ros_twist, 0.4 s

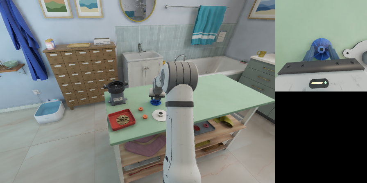R 706 -165 853, 43 -14 -89, -32 -95 -1, 46. Camera 11 131 1419, 81 -18 -55, -21 -98 0

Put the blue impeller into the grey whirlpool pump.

twist: {linear: {x: 0.002, y: -0.001, z: -0.007}, angular: {x: 0.00, y: 0.00, z: 0.00}}
gripper: {position: 0.046}
